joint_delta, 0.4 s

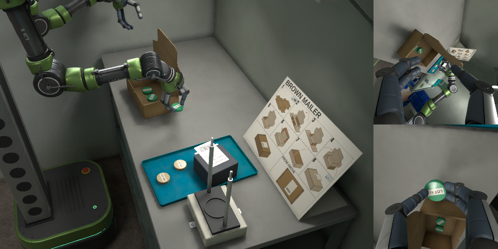R joints 12 1 98 21 -55 149, 559 -286 921, 13 0 -99, -97 -22 -13, 30, tips 0 -23 144, 12 23 146, -12 25 146. L joints 24 -3 107 85 -76 123, 526 181 1075, 31 -72 -62, 60 -36 71, 60, tips 0 39 145, 12 -38 146, -12 -38 147. Torso joints 751. Base. Camera 175 -1364 1814, 28 70 -66, 93 -37 0

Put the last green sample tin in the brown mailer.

R374440562473502537485t500519493i500485496m500487496 L500501499500500500501t500500500i500499500m500499500 B500500500
